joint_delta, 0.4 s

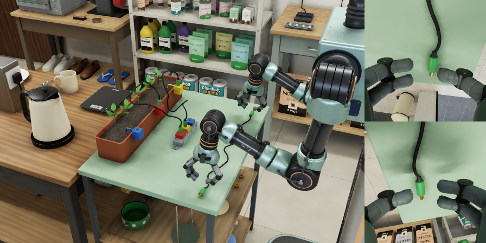R joints -3 1 119 -8 -109 1, 408 -271 868, 12 -13 -98, 99 -5 12, 29, tips 0 -24 130, 12 22 131, -12 22 131. L joints 0 -4 115 -12 -108 -5, 429 249 865, 12 12 -99, -99 2 -12, 29, tips 0 24 129, 12 -22 130, -12 -22 131. Torso joints 761. Base. Camera 32 1254 1827, 35 -76 -55, -91 -41 -2

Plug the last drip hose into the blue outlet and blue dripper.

R492476498440501462500t500499500i500499500m500500500 L487479502439514475501t500500500i500501500m500500500 B500500500
